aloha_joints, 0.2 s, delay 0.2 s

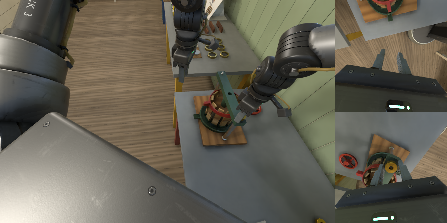R joints 117 4 -128 102 -50 20 -63, 505 -77 230, 0 0 -100, -93 36 0, 39. L joints 120 23 -115 104 -70 23 85, 519 182 312, 0 -1 -100, -99 -10 0, 34. Torso joints 738. Base. Camera 114 34 683, 50 27 -82, 47 -88 0
[2.088, 0.404, -2.014, 1.814, -1.224, 0.408, 1.479, 0.31, 2.049, 0.074, -2.235, 1.777, -0.876, 0.351, -1.105, 0.35, 0.738, 0.000, 0.000, 0.000]

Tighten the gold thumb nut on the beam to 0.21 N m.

[2.088, 0.404, -2.014, 1.815, -1.224, 0.408, 1.480, 0.31, 2.049, 0.075, -2.235, 1.781, -0.876, 0.348, -1.105, 0.20, 0.738, 0.000, 0.000, 0.000]
